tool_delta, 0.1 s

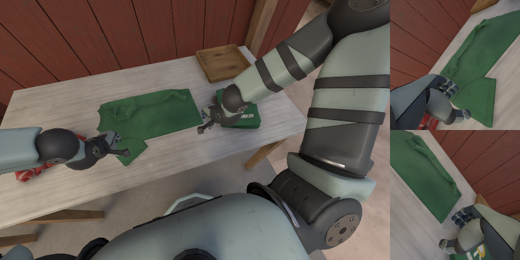R 53 516 336, 0 100 -1, -32 1 95, 45, tips 13 11 104, 18 68 105, 3 68 105, -11 68 102. L -287 514 223, -1 100 1, 29 1 -96, 45, tips 12 -11 104, 18 -68 105, 3 -68 105, -10 -68 102. Base. Head -18 60. Camera 1415, 0 87 50, 100 0 0

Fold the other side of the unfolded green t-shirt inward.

R502507507500500489489t500505500i500495500m500493500r500495500 L499502507500500500490t500495500i500505500m500505500r500505500 B500500500 E499500
